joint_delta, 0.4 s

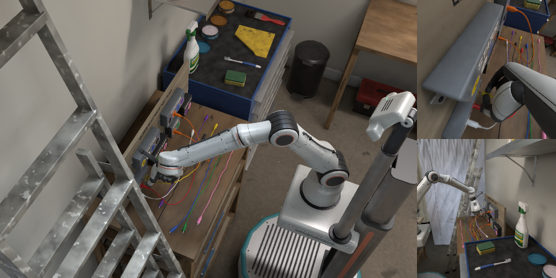R joints -29 36 83 -47 68 127, 717 249 74, 38 31 -87, -3 -94 -35, 0, tips 25 56 155, 26 83 156, 9 64 89, -14 61 79, -31 60 72. Torso joints 517. Base. Camera 177 1174 1737, 20 -58 -79, -92 -38 5

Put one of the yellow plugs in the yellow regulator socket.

R503507490499500497500t501505498i501495498m500500500r500500500l501500500 B500500500
